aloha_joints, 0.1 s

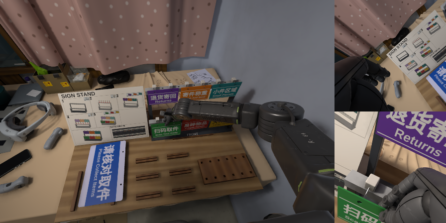R joints 65 30 -96 81 48 -43 79, 568 -66 201, -15 33 -93, 98 -5 -17, 0, tips 12 32 105, 20 42 105, 5 42 105, -8 35 48, -18 35 43. L joints 72 135 -45 141 114 -63 16, 266 386 582, 0 0 -100, -100 0 0, 81, tips 13 10 103, 18 -89 104, 3 -90 105, -11 -90 102, -24 -88 86. Torso joints 916. Base. Head -8 50. Camera 129 -10 822, 64 -9 -77, -14 -99 0
[1.263, 2.350, -0.787, 2.462, 1.983, -1.107, 0.273, 1.00, 0.013, 0.010, 0.103, 0.018, -0.089, 0.104, 0.003, -0.090, 0.105, -0.011, -0.090, 0.102, -0.024, -0.088, 0.086, 1.130, 0.522, -1.672, 1.410, 0.831, -0.747, 1.384, 0.00, 0.012, 0.032, 0.105, 0.020, 0.042, 0.105, 0.005, 0.042, 0.105, -0.008, 0.035, 0.048, -0.018, 0.035, 0.043, 0.916, 0.000, 0.000, 0.000, -0.141, 0.873]

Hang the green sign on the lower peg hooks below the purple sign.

[1.263, 2.350, -0.787, 2.462, 1.983, -1.108, 0.273, 1.00, 0.013, 0.010, 0.103, 0.018, -0.089, 0.104, 0.003, -0.090, 0.105, -0.011, -0.090, 0.102, -0.024, -0.088, 0.086, 1.127, 0.504, -1.672, 1.370, 0.846, -0.732, 1.361, 0.00, 0.014, 0.048, 0.098, 0.018, 0.035, 0.102, 0.004, 0.035, 0.101, -0.008, 0.035, 0.048, -0.018, 0.035, 0.043, 0.916, 0.000, 0.000, 0.000, -0.140, 0.873]
